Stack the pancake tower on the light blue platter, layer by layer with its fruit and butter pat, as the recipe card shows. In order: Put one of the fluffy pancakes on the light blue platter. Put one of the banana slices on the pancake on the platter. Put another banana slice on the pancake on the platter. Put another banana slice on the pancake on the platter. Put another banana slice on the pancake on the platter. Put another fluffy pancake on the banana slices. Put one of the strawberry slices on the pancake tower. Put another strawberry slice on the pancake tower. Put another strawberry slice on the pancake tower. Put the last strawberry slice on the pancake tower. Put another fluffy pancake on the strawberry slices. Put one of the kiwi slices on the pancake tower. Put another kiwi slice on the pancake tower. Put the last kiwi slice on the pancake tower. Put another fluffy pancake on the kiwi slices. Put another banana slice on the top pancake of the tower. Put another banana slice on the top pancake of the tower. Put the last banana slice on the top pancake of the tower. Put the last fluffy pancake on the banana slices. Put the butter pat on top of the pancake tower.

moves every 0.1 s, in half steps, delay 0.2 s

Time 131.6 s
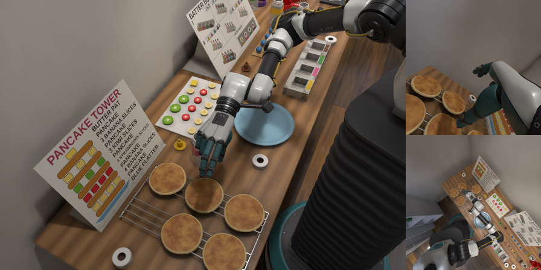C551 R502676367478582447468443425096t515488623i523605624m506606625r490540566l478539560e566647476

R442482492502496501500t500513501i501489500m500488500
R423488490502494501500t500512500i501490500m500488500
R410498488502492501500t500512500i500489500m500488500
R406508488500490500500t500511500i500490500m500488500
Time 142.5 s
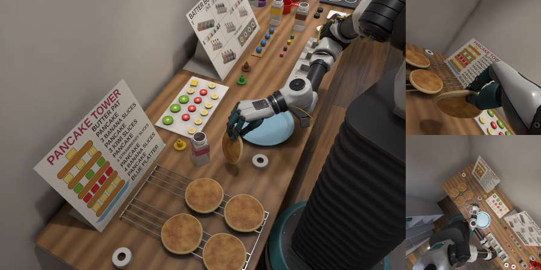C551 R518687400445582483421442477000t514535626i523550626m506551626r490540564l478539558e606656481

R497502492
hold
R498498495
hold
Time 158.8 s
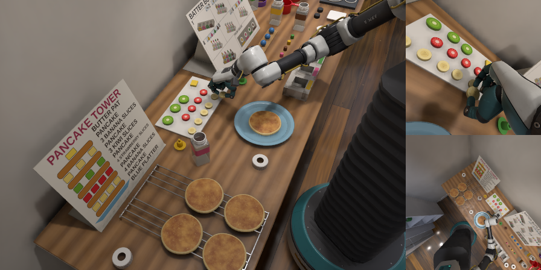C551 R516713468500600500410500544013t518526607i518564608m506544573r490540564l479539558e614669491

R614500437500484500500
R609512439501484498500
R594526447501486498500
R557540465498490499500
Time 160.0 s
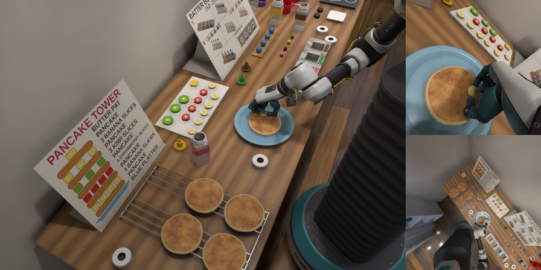C551 R548720451500600500404500529013t518526607i518564608m506544573r490540564l479539558e641677485

R497498496
hold
R497498496
hold
hold
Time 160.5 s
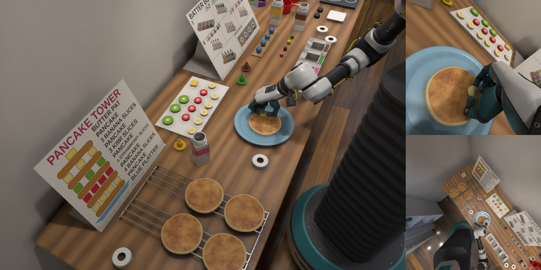C551 R548720451500600499404500529012t518526607i518564608m506544573r490540564l479539558e641677485

hold
Rt500500499i500500499
Rt499497500i499505500m500500501r500500501
Rt499494500i499509500m500500502l500500501
Rt499493500i499509500r500500502
Rr500500501
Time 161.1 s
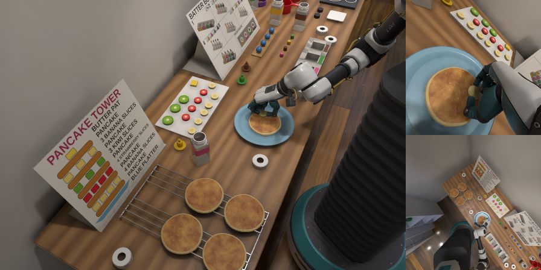C551 R548720451500600499404500529016t517525606i517567608m506544573r490540565l479539558e641677485

Rt500498500
hold
hold
R495480502503498499500
R486456507
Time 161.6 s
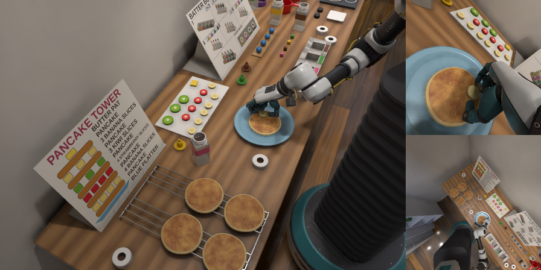C551 R548720451500600499404500529025t517519607i516575608m506544574r490540566l479539559e641677485

R459448520502492501500
R430462540500484500500
R407482555500478500500
R400494561500476500500
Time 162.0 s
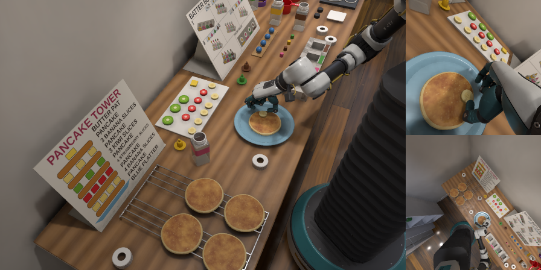C551 R543714453500600501403500526025t517519607i516575608m506544574r490540566l479539559e631671495

R401498559500478500500
R401500559500476500500
R401502559499476502500
R401508559501476503500
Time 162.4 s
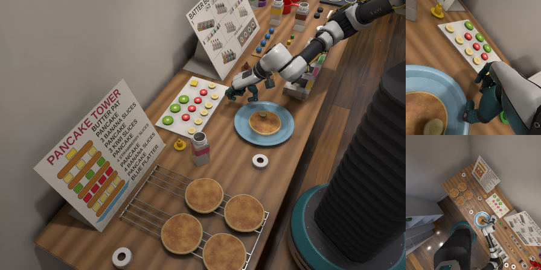C551 R524713465501600501401501511025t517519607i516575608m506544574r490540566l479539559e616657505

R417520549501482503500
R438532537501486503500
R466530519
hold
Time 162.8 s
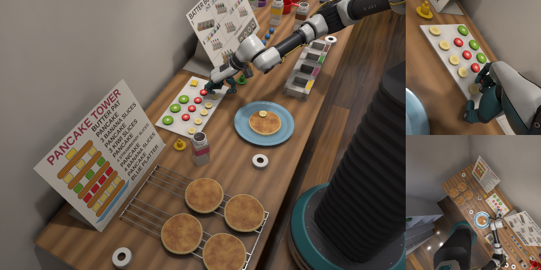C551 R507716476500600501400500497025t517519607i516575608m506544574r490540566l479539559e607657501

hold
R504498497500500500500
hold
hold
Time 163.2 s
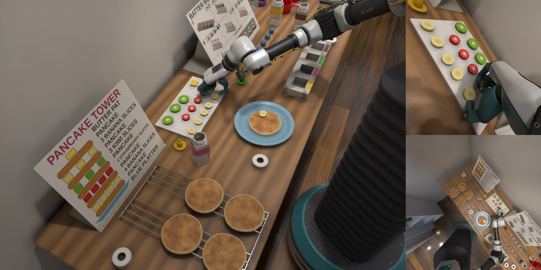C551 R504719477500600501400500495025t517519607i516575608m506544574r490540566l479539559e606658499

R504516497t500505500i500495500
R504530497
R505530498i500495500
R501510498500498500500i501495500
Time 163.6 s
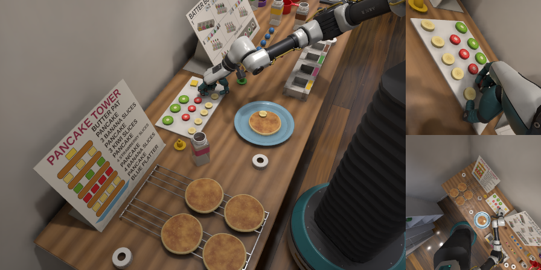C551 R504721477500600500400500495022t517521607i516572608m506544574r490540566l479539559e606660497

Ri500495500
R503500499t501502500i501495500
Rt501503500i501495500
Rt501504500
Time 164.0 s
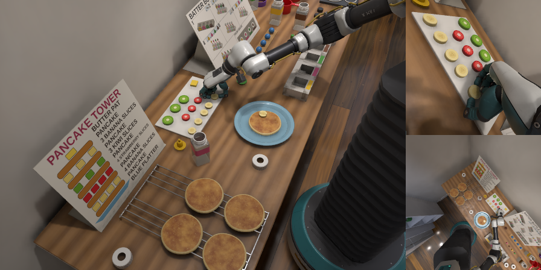C551 R504723477500600500400500494016t517524607i517567607m506544574r490540566l479539559e606661496

Rt500505500i500495501
R505496498i499500500
R512474493t500501499i500499499m500500499
R527452484t500501499i500498499r500500499l500500499
R556446462500498500500m500500498
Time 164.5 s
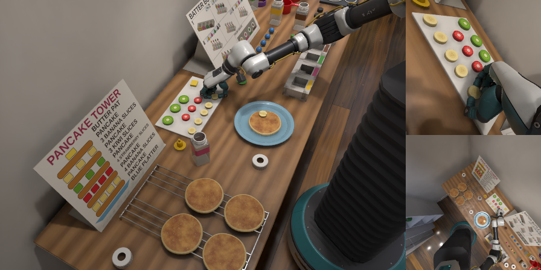C551 R504723477500600500400500494013t517526607i517565608m506544574r490540566l479539559e607660497

R585460443500496500500
R603474429500494500500r500501499
R607482425500494500500
R607488425498494499500
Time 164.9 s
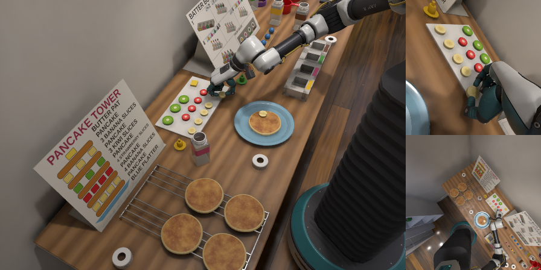C551 R515715470500600500400500492013t517526607i517565608m506544572r490540565l478539559e613653508

R606492427
R605494428499494497500
R606498427501494498500
R601508428501494498500
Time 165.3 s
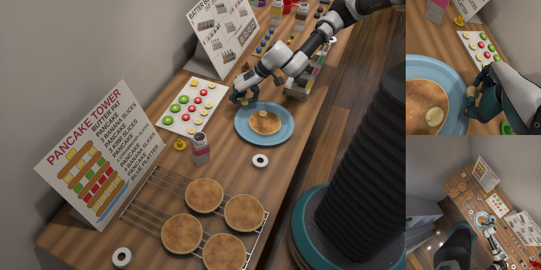C551 R535713457499600500401499489013t517526607i517565608m506544572r490541564l478539558e625657509

R591520435
R563536452
R530542474500498500500
R506534492
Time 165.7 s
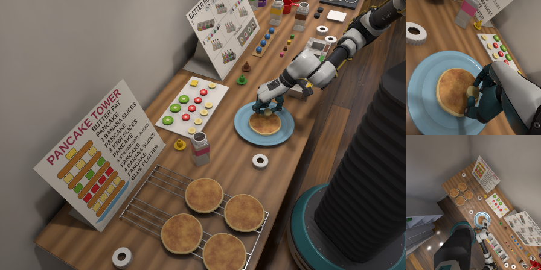C551 R554715445500600500401500486013t517526607i517565608m506544572r490541564l478539558e645672494

hold
hold
hold
hold
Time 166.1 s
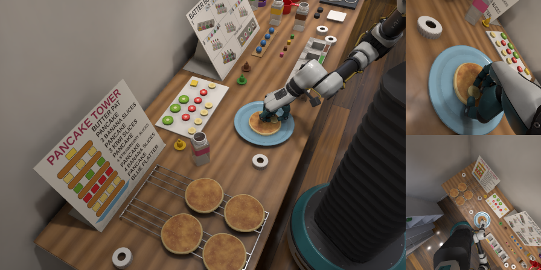C551 R556721443500600500401500486013t517526607i517565608m506544572r490541564l478539558e648674490

Ri500499499
Rt500497500i500503500m500500501r500500501
Rt499494501i499508500m500500502l501500501
Rt499493501i499509499r500499502
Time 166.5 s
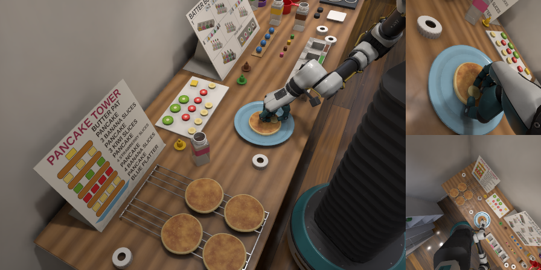C551 R556721443500600500401500486013t517526607i517565608m506544572r490541564l478539558e648674490

Rt499495499
Rt500498499
hold
hold
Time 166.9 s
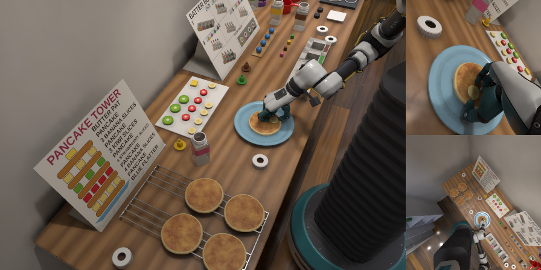C551 R556721443500600500401500486024t516519607i516574607m506544574r490540566l479539559e648674490

R493484497
R481460498
R452448499500498500500
R418458501501496498500
R386478501501496498500
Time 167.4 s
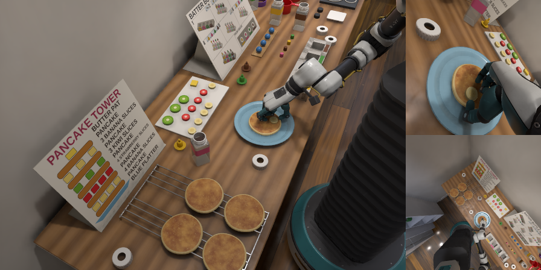C551 R554717443499600500401499486025t516519607i516575607m506544574r490540566l479539559e642672494

R375490502500496500500
R372496503500496500500
R373498501500494500500
R373498501
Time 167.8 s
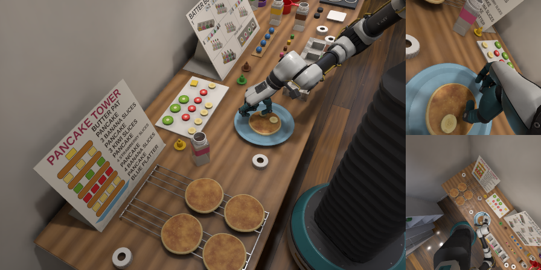C551 R534713444501600500401501483025t516519607i516575607m506544574r490540566l479539559e622672491

R377500503501496503500
R377502501501496503500
R377506503501494503500
R391514501
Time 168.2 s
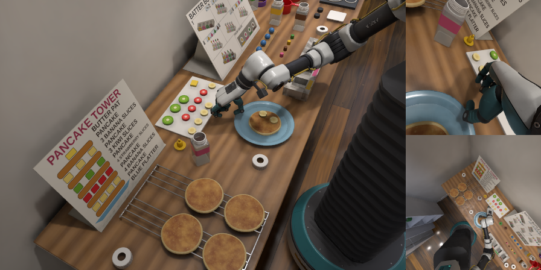C551 R510713444501600500402501480025t516519607i516575607m506544574r490540566l479539559e605671478

R416528500
R450530498501498503500
R480518499
hold
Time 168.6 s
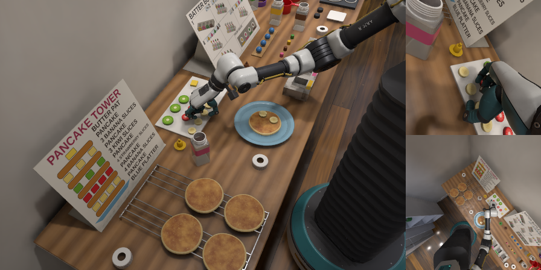C551 R490717445501600500403501478025t516519607i516575607m506544574r490540566l479539559e591667465

R504498500
R505498498500500500500
hold
hold
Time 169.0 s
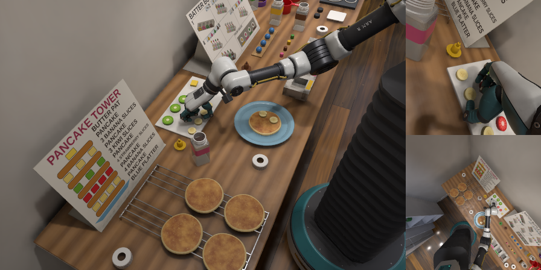C551 R488719445500600500403500477025t516519607i516575607m506544574r490540566l479539559e591667464

hold
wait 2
R504496502
hold
hold
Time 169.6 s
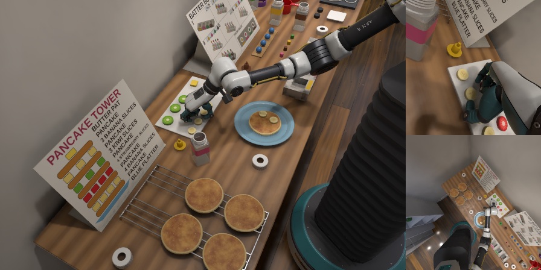C551 R488719445501600500403501477025t516519607i516575607m506544574r490540566l479539559e591667464

hold
R502512501t500505500i500495501
R504526502
R504526500i500495500
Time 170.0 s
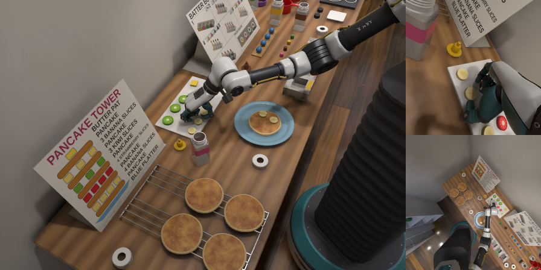C551 R488720445500600500403500477024t516520607i516574607m506544574r490540566l479539559e591667464

R503510499501500503500i501495500
Ri501495500
Rt501502500i501495500
Rt501503500i500495500
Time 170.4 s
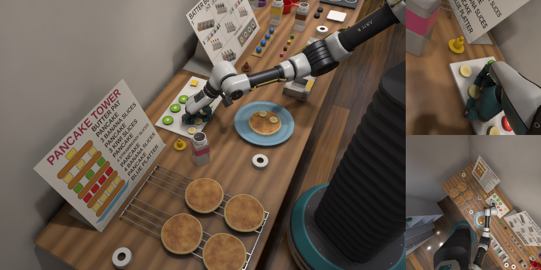C551 R488723445500600500403500477016t516524607i517567608m506544574r490540566l479539559e591668463

Rt501504500i500495500
Rt500505500i500495500
R504494500t500501499i500499499
R516472499500504500500t500501499i500498499m500500499r500501499
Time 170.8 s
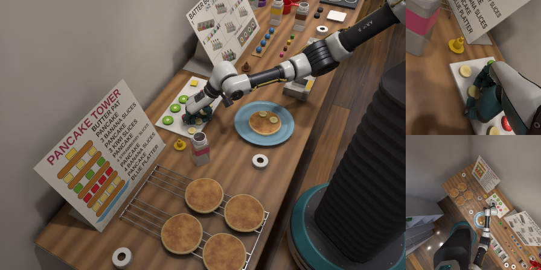C551 R488723445500600500403500477013t517526607i517564609m506544574r490540566l479539559e591668463

R534448499500510500500l500500499
R569442495500520500500r500500498
R604456492500530500500m500500499
R627474490500536500500
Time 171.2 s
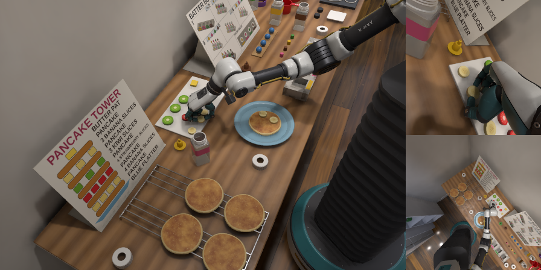C551 R494716445499600500402500483013t517526607i517564608m506544573r490540565l479539559e596670469

R631482490498538499500
R629488491499538497500
R629494491499538497500
R625506489501536498500
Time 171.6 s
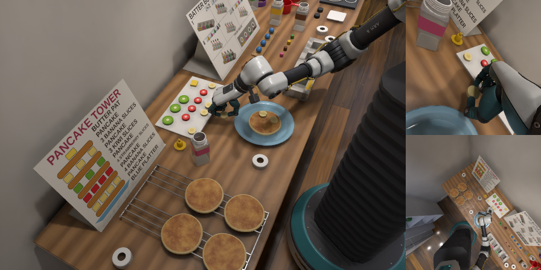C551 R518713444499600500400499506013t517526607i517564608m506544573r490540564l479539558e615676477

R615520491501534498500
R579536493501524498500
R540544495
R511534496
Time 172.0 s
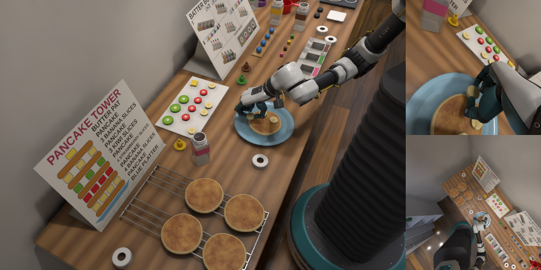C551 R539716443499600500404500528013t517526607i517564608m506544573r490540564l479539558e633682473

hold
hold
hold
hold
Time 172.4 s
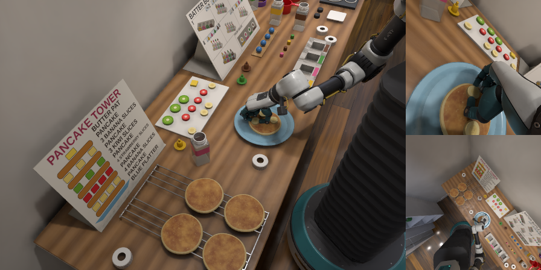C551 R540720443500600500404500529013t517526607i517564608m506544573r490540564l479539558e635682471

hold
hold
R499498497
R497498496
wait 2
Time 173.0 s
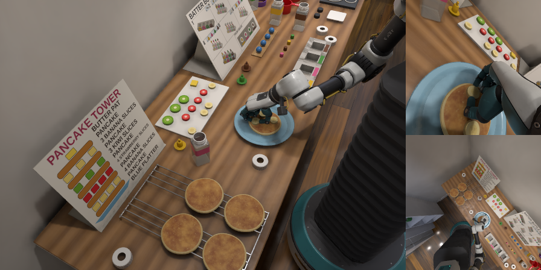C551 R540720442500600500404500529013t517526607i517564608m506544573r490540564l479539558e635682471

hold
hold
Rt500499500i500501500
Rt499496500i499506500m500500501r500500501l500500501
Rt499494500i499510499m500500502r500500502
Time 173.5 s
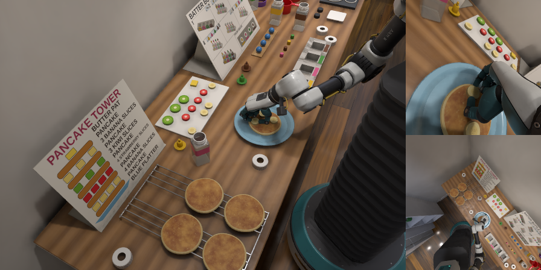C551 R539720442500600500404500529013t517526607i517564608m506544573r490540564l479539558e635682471

Rt499495500
hold
hold
hold
